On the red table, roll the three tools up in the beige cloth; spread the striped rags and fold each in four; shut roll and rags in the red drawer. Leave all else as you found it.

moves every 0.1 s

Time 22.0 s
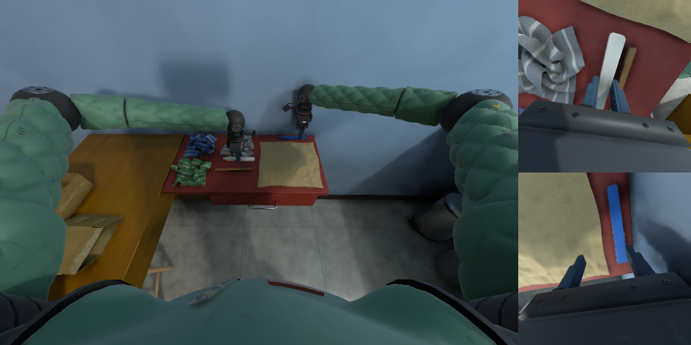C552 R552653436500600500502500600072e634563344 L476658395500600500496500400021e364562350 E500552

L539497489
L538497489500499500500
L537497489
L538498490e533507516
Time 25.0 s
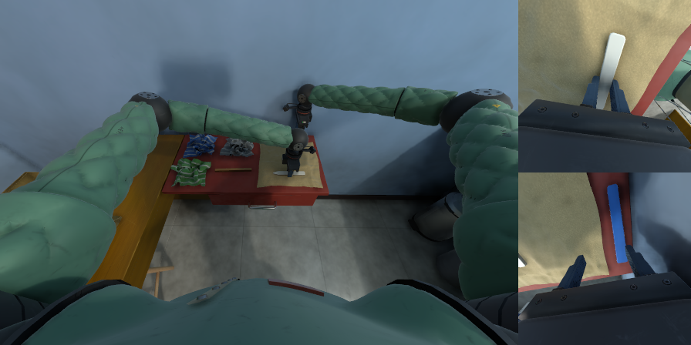C552 R552653436500600500502500600072e634563344 L535668380500600500498500400021e415575367 E500552

hold
hold
hold
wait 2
L499498499500500500511
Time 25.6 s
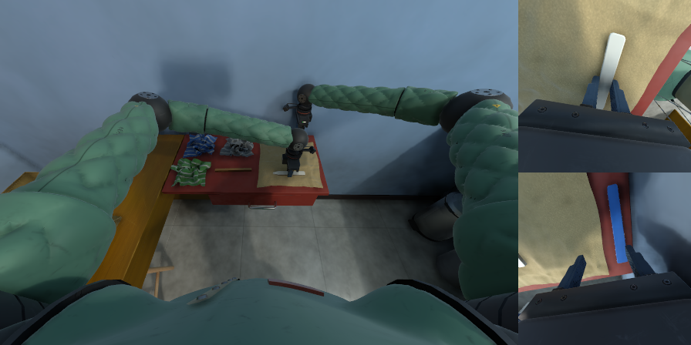C552 R552653436500600500502500600072e634563344 L535668380500600500498500400021e415575367 E500552

L499497499
hold
hold
hold
L499489499
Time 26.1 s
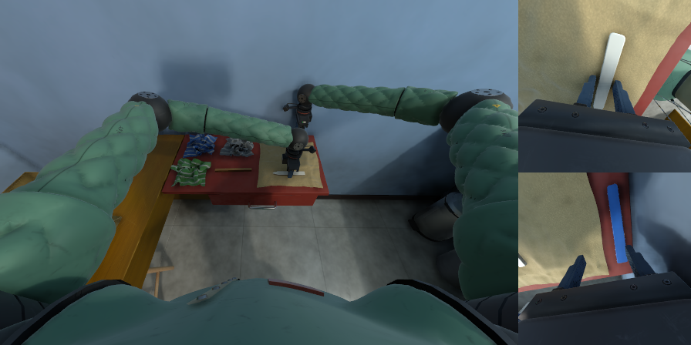C552 R552653436500600500502500600072e634563344 L535667380500600500498500400032e415574367 E500552

L496481499
L485476500500500500503
L473480501
L463485503e471490495
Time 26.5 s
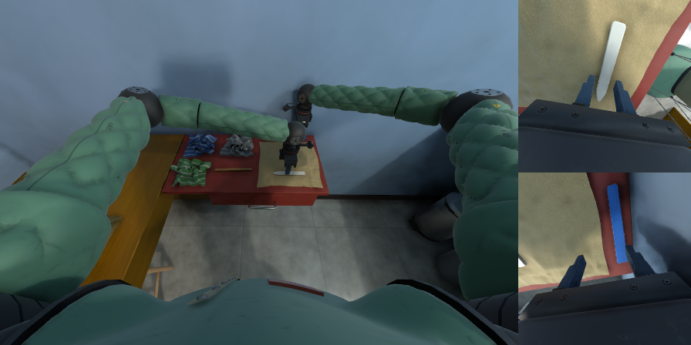C552 R552653436499600500502500600072e633563344 L529660380500600500498500400035e408570367 E500552

L458491503500499500500
L456496503
L456498503
L457497503
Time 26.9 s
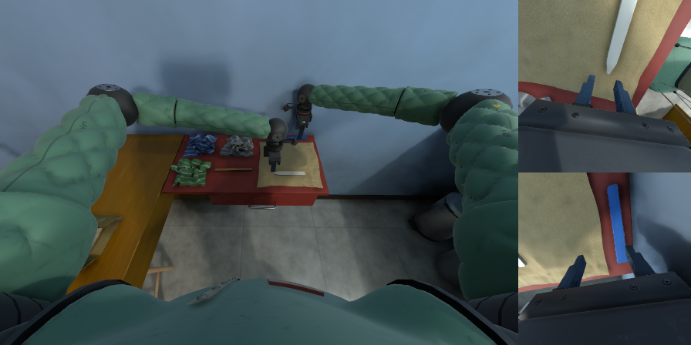C552 R552653436500600500502500600072e634563344 L512657382500600500499500400035e392567363 E500552

L456497503e466497487
L456497503500499501500e468495487
L457497504e469497486
L457498503e468499484
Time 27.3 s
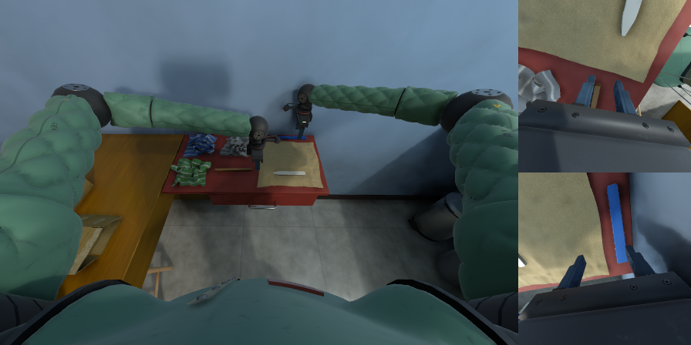C552 R552653436500600500502500600072e634563344 L495656384500600500500500400035e377564357 E500552

L455499503e466498482
L456499502e469499482
L457500502500499500500e471498482
L460508501
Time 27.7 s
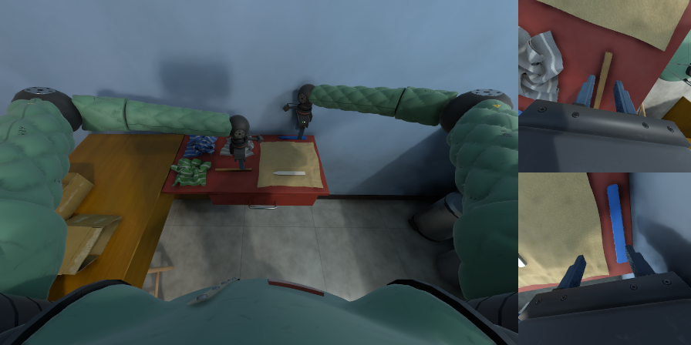C552 R552653436500600500502500600072e634563344 L476657386500600500500500400035e362562349 E500552

L468518500
L480523500
L492520500
L499511500
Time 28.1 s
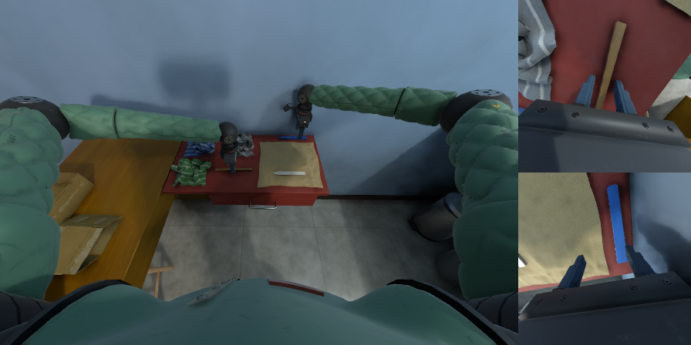C552 R552653436500600500502500600072e635563344 L467665387500600500501500400035e357566345 E500552

hold
L501499498
hold
hold
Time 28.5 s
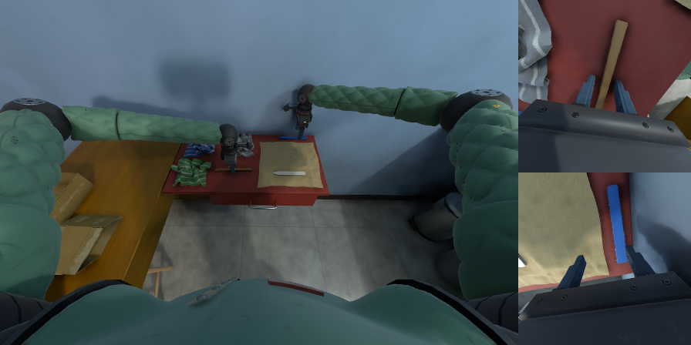C552 R552653436500600500502500600072e634563344 L467667386500600500501500400035e357567344 E500552

hold
L500499500500500500473
hold
hold
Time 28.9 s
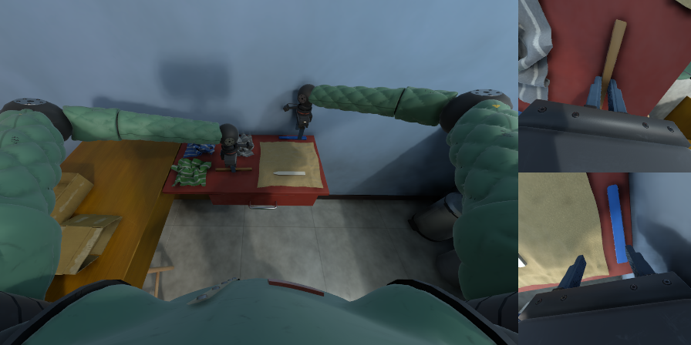C552 R552653436500600500502500600072e634563344 L467667387500600500501500400013e357567345 E500552

hold
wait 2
L500491499
L503483499
L512479499
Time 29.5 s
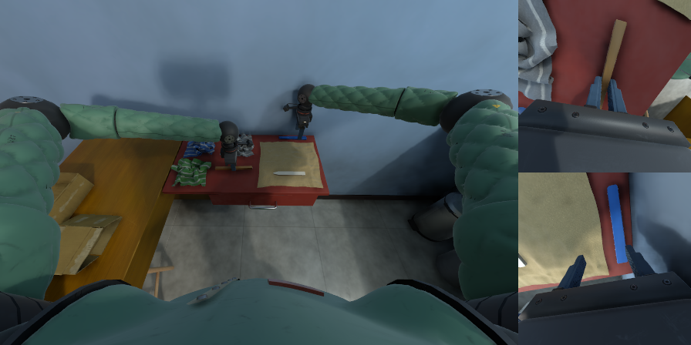C552 R552653436500600500502500600072e635563344 L468663387500600500501500400013e357565344 E500552

L521481498500501500500e519495514
L530487499e525497518
L536493499e530501520
L538497498
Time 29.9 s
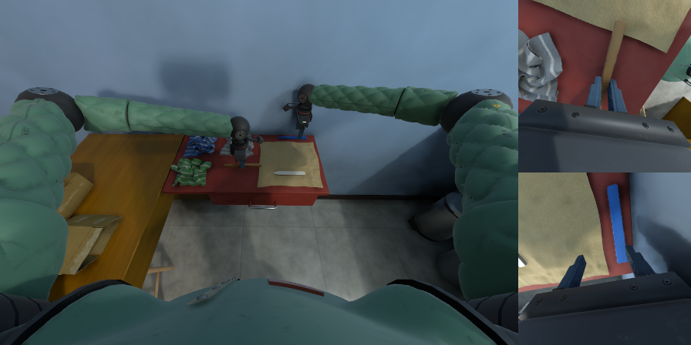C552 R552653436500600500502500600072e634563344 L481658386500600500500500400013e365563350 E500552

L538498499500501500500
L538498499
L538498498
L537498498e535506516
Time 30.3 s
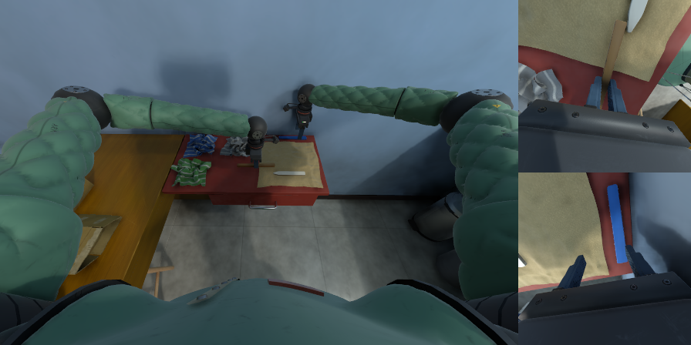C552 R552653436500600500502500600072e634563344 L497658386499600500499500400013e378565357 E500552

L537498498e535505515
L537498499e536507514
L537498499500501499500e537508513
L537498499
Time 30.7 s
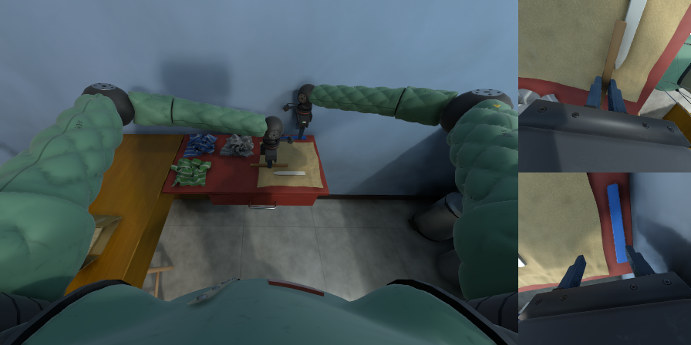C552 R552653436500600500502500600072e634563344 L513658385500600500498500400013e392566363 E500552

L537498499501501500500
L537499498
L537500498500501500500
L534506498e538510507
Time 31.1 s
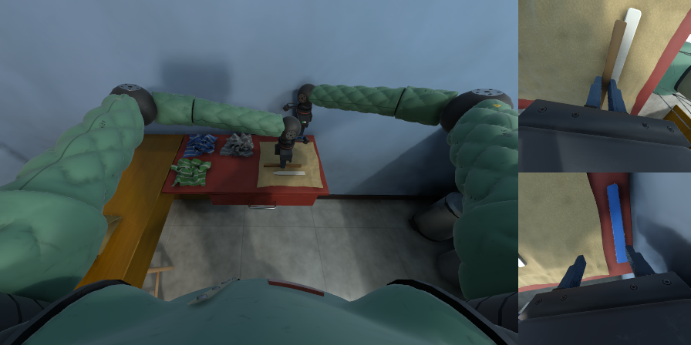C552 R552653436500600500502500600072e634563344 L528658385499600500497500400013e406568367 E500552

L530513498
L518516499
L507516499
L500509499
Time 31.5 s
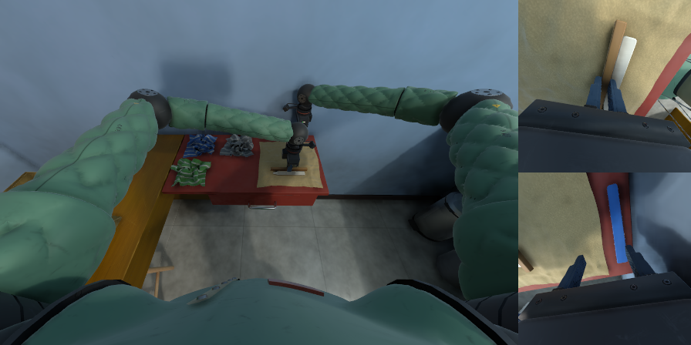C552 R552653436500600500502500600072e633563344 L535665385499600500497500400013e415573367 E500552

hold
hold
hold
L499498499500500500510
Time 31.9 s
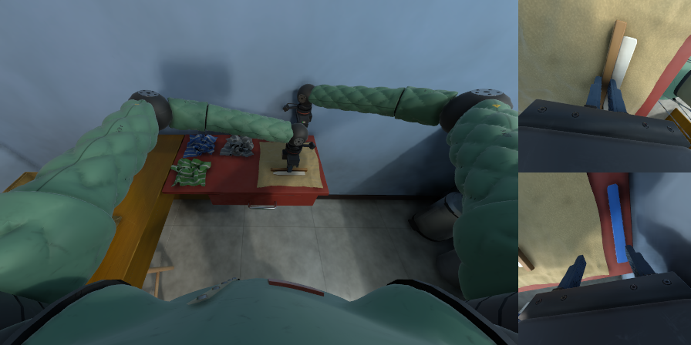C552 R552653436500600500502500600072e634563344 L535666385500600500497500400013e415573368 E500552

L499497499500500500509
hold
hold
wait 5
L498498499
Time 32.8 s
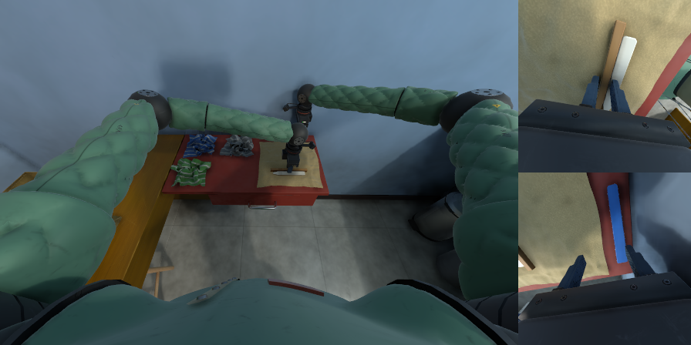C552 R552653436500600500502500600072e634563344 L535665385500600500497500400022e415573367 E500552

hold
hold
hold
R498504501501500500503 L499491499
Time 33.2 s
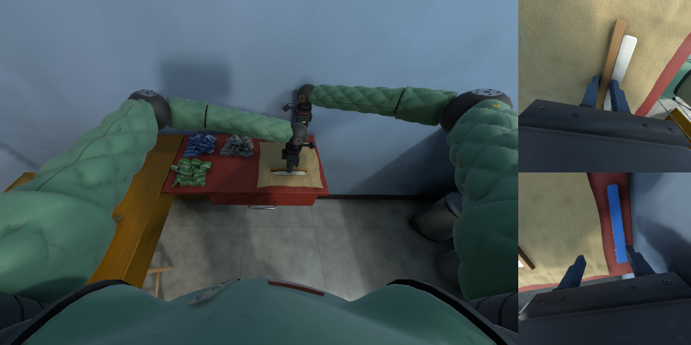C552 R552653436500600500502500600072e634563344 L535665385500600500497500400022e415573367 E500552

R497510502501500500506 L497482499500500500503
R497515503501500500500 L490472498
R497515504 L482468495e483485499
R498513502 L474469491e475484497
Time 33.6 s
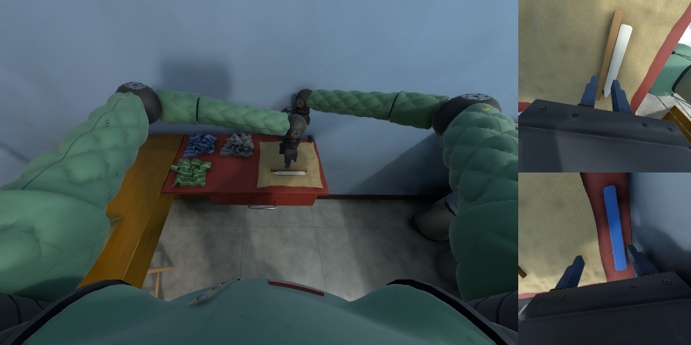C552 R551660438499600501502499600078e631566345 L530654384500600500497500400025e410568367 E500552

R499509500501500500500 L470475486e472487495
R500505500 L466482484e469491493
R500503500 L465486483
R499502500 L464490482
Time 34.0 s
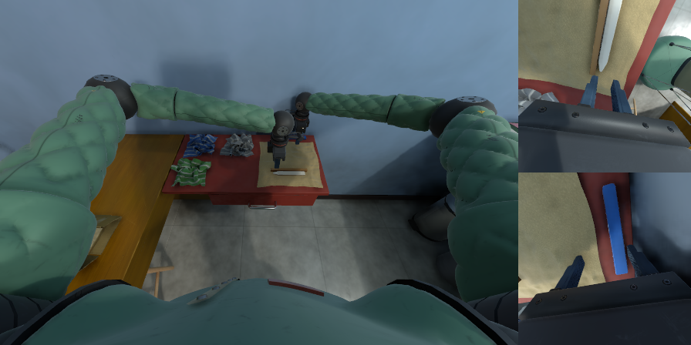C552 R551663438499600502502498600078e631568346 L516647378500600500497500400025e396562365 E500552

R499501500 L464491482
R499500500 L463494481
L464496481e468496487
R499499499 L470497484e475497489
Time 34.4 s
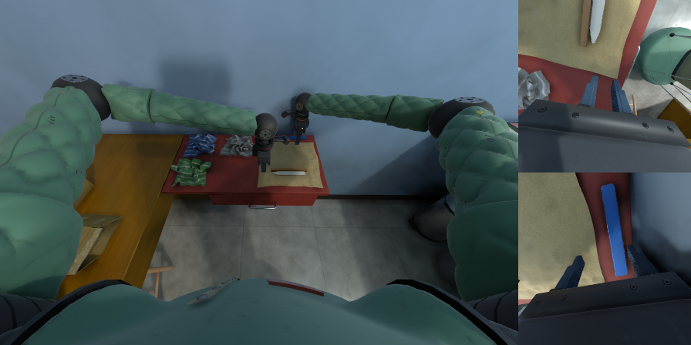C552 R551663438499600502502498600078e631568346 L502645370500600500497500400025e382559359 E500552

L478498488
L489499493
hold
L500499499
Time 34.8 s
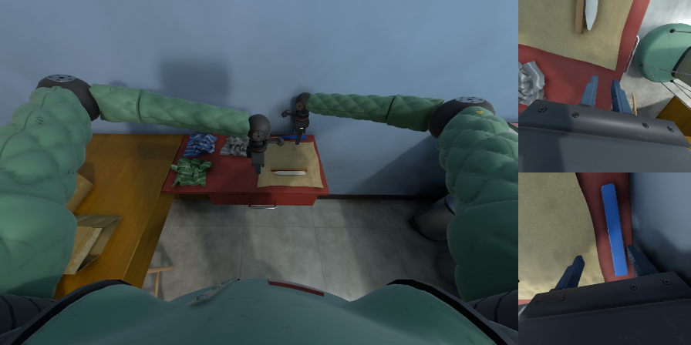C552 R551663439499600502502498600078e631568346 L498645368500600500497500400025e376558357 E500552

hold
L499499499
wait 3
R500498499
R501498499
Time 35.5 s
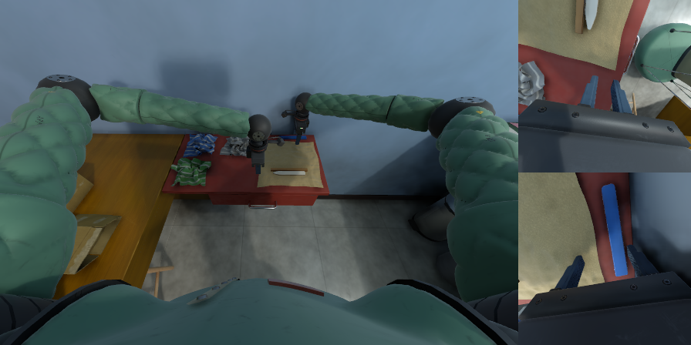C552 R551663439499600502502498600078e631568346 L497645368500600500497500400025e376558357 E500552

hold
hold
hold
R499499499
R499501499
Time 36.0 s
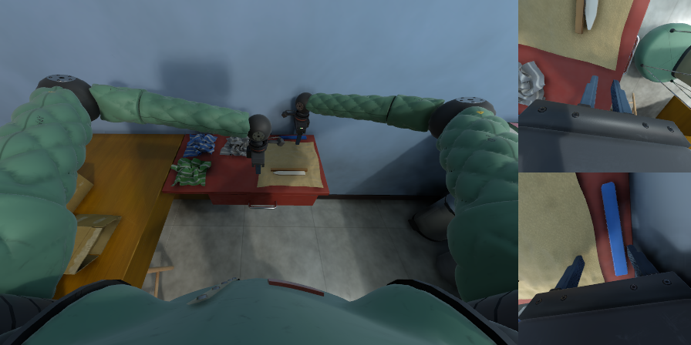C552 R552663439499600502502498600078e631568346 L497645368500600500497500400025e376558357 E500552

R499503498
R498504498
R498504498
R499504499
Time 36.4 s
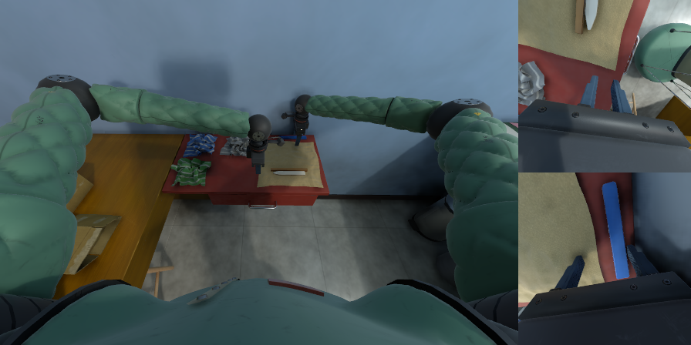C552 R551665438499600502502498600078e631570346 L497645368500600500497500400025e376558357 E500552

R499503499e490505505
Re490502506
hold
hold
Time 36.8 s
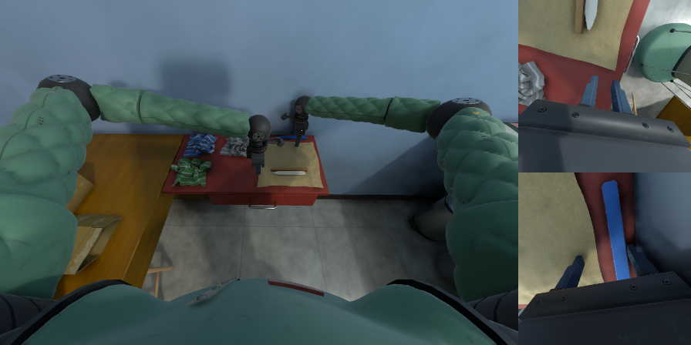C552 R551667438499600502502498600078e630569346 L497645368500600500497500400025e376558357 E500552

hold
R500498499500500499490
R500498499500500499480
R499498499500500499500
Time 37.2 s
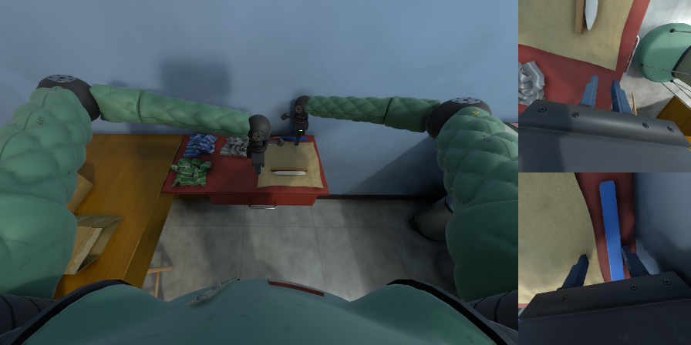C552 R551666438500600502502498600058e630569346 L497645368500600500497500400025e376558357 E500552

hold
hold
R500498499500500500490
hold
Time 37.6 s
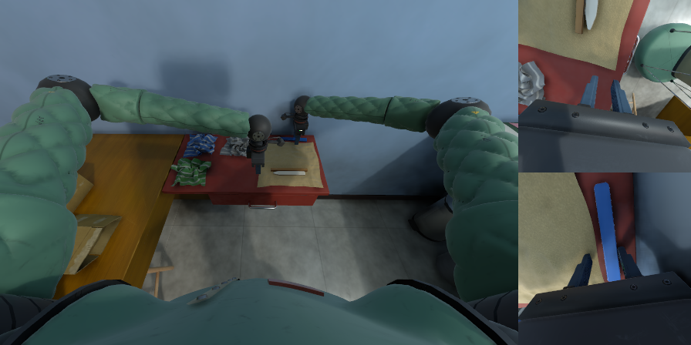C552 R551666438500600502502498600048e630569346 L497645368500600500497500400025e376558357 E500552

R499498500501500500490
R499499501502500500500
R499499501502500500490
R500498501503500500500
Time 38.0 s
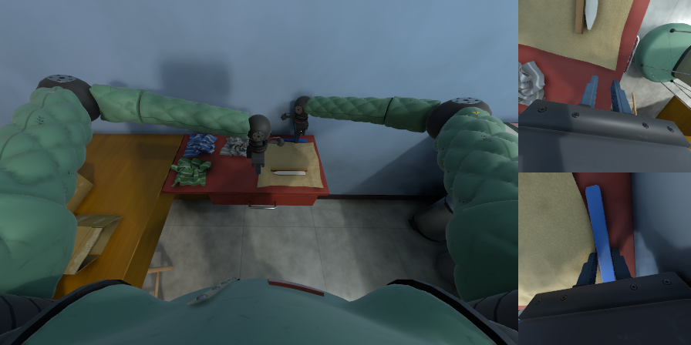C552 R551667439500600504502496600028e630569346 L497645368500600500497500400025e376558357 E500552

R499498501503500499490
hold
R499498500501500500500
hold
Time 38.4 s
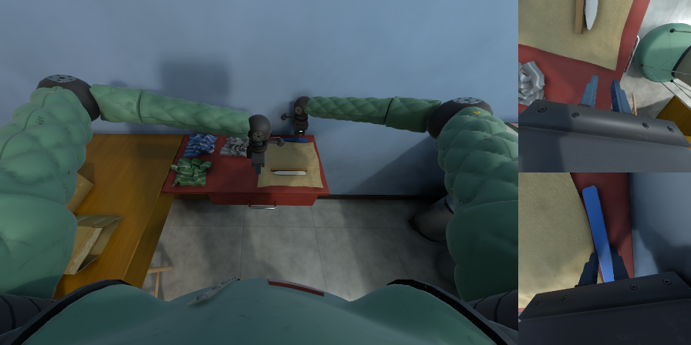C552 R551666440501600507502493600024e631569346 L497645368500600500497500400025e376558357 E500552

R500498500501500500490
hold
hold
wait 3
R499491497
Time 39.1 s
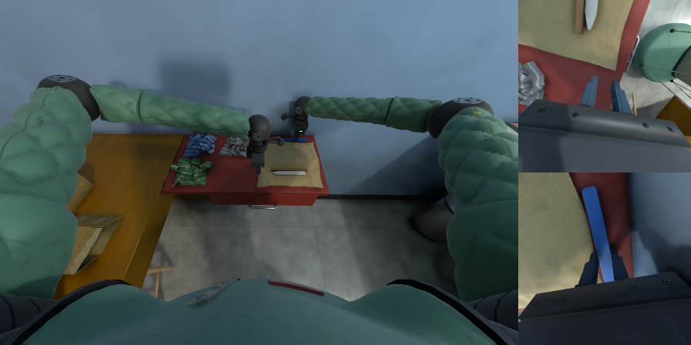C552 R551666440501600507502493600023e631569346 L497645368500600500497500400025e376558357 E500552

R498484494
R495479486
R493480477499500500500
R491485468
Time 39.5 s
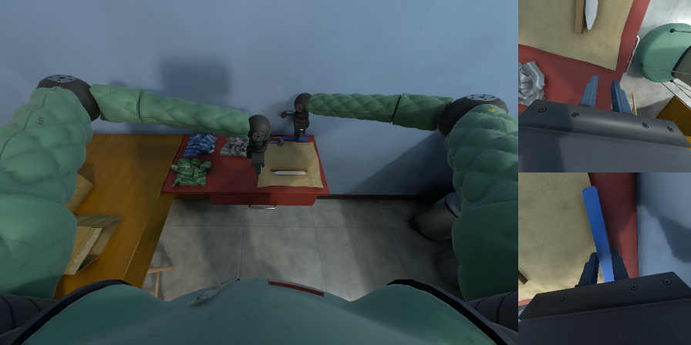C552 R549659433501600507502493600023e634566344 L497645368500600500497500400025e376558357 E500552

R490491464e506498496
R491494462e507498495
R491495462e508500494
R492497461e506504495
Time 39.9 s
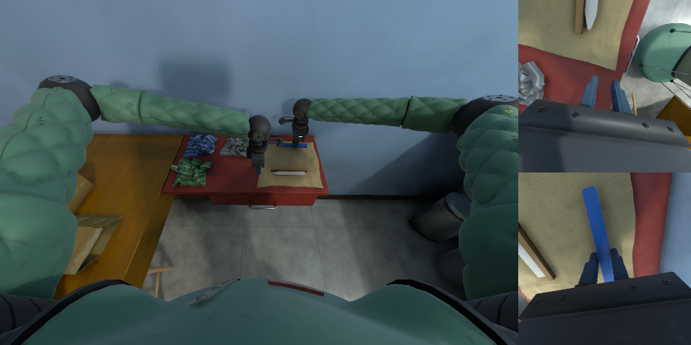C552 R546658418501600507502493600023e640564340 L497645369500600500497500400025e376559357 E500552

R492497463499500500500e506503495
R491496463e506502495
R492497462e506502495
R492498462e504504496
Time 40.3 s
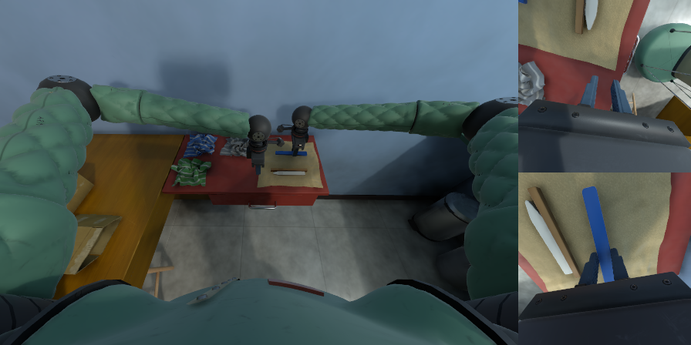C551 R542657403500600506502494600023e645564336 L497645369500600500497500400025e376559357 E500552

R492498462499500500500e504504496
R493498461e504503496
R494499463
R494504463
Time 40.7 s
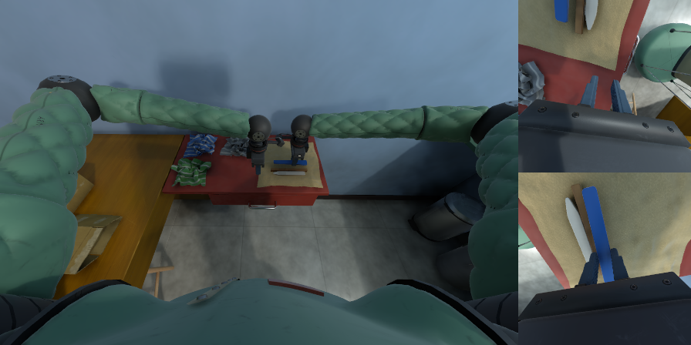C551 R539657387500600506502494600023e648564333 L497645369500600500497500400025e376559357 E500552

R495510467
R497514478
R499515490
R499509498
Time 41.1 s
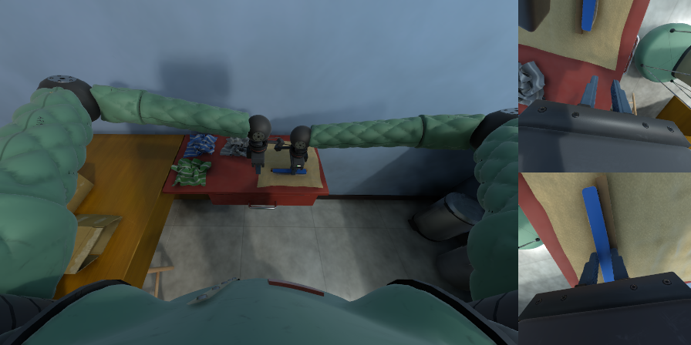C551 R539663380500600505502495600023e649568332 L497645369500600500497500400025e376559358 E500552

hold
hold
hold
R499500499
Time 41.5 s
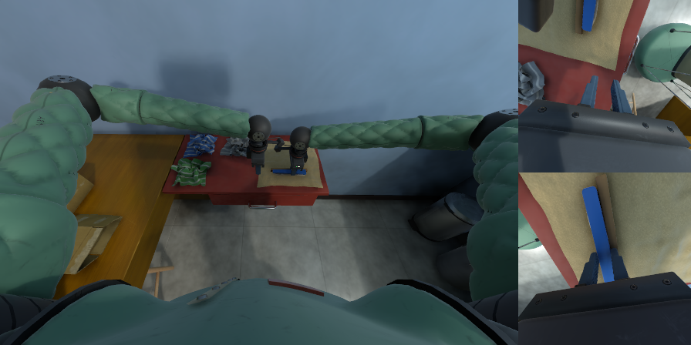C551 R538664380500600505502495600023e649568332 L497645369500600500497500400025e376559357 E500552

hold
R499498499
hold
hold
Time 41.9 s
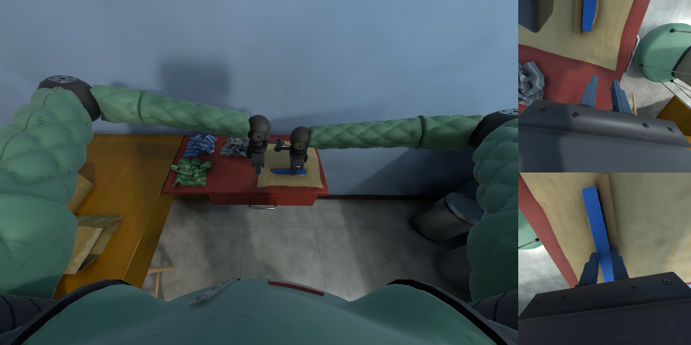C551 R538663380500600505502495600023e649568332 L497646369500600500497500400025e376559357 E500552

hold
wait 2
R500499499500500500510
R500499500500500500509
hold
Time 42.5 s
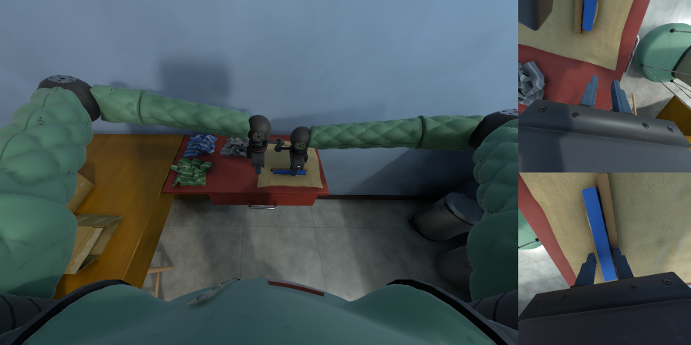C551 R539664380500600505502495600032e649568332 L497645369500600500497500400025e376559357 E500552

R499498499
hold
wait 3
R500491499 L500503498
R503483498500500500497 L501508496
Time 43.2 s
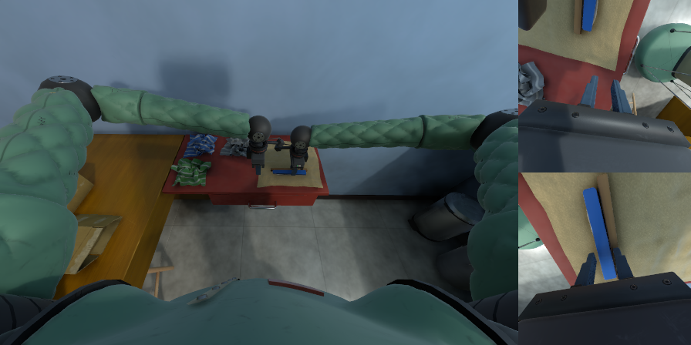C551 R539661380500600505502495600032e649568331 L498647369500600500497500400025e376559357 E500552

R512478495499500500500 L502511494
R521479490 L503511493
R529484485498500499500 L502508495
R532490481498500500500 L501504496
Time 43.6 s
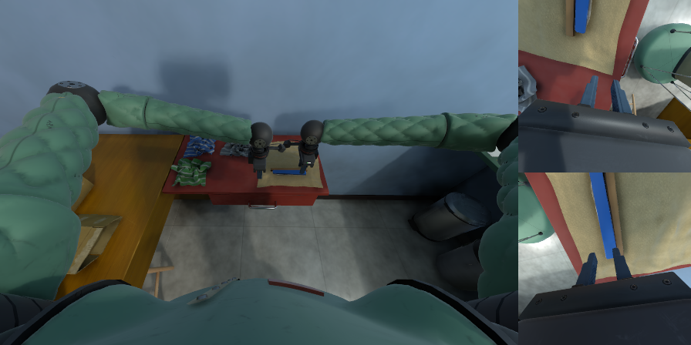C551 R548654376501600503502497600029e657564325 L499651367499600500497500400025e378562358 E500552

R533494479498500500500e523495474 L500502497
R533496477498500500497e522495473 L500502497
R532497477e523495471 L500505496
R530499478498500500500 L500507495
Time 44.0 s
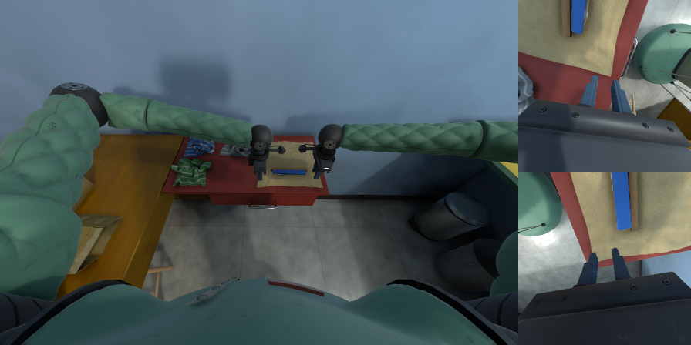C551 R562653367500600501502499600026e667561311 L499653366499600500497500400025e378564358 E500552

R522505483 L500510495
R513511488 L501511496
R504508495 L500507497
R501503498
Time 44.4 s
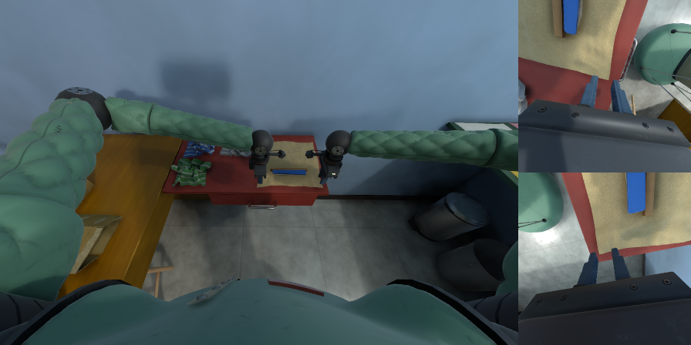C551 R567657363500600500502500600026e672562305 L499657365499600500497499400025e379566358 E500552

hold
hold
R499501498 L500501500
R500505497502500499500 L500506502
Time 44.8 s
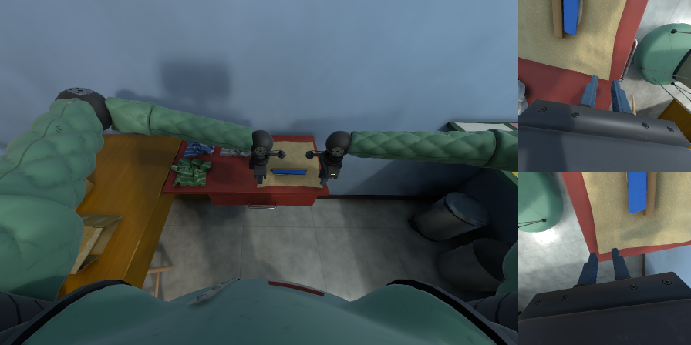C551 R567658363500600500502500600026e672562305 L499658365500600500497500400025e379567358 E500552

R501510497503500499500 L500511503
R501513497503500500500 L499514502
R501514498 L499515501e505509501
R500515499502500500500 L499515500e505509501
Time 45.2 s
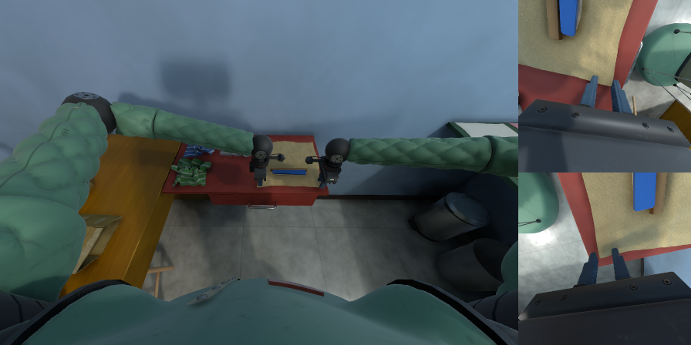C551 R568664362500600503502497600026e672565304 L499664366499600500497499400025e380570358 E500552

R500512499 L499511500e505507501
R500508499 L499509499
R499503499
R499500499
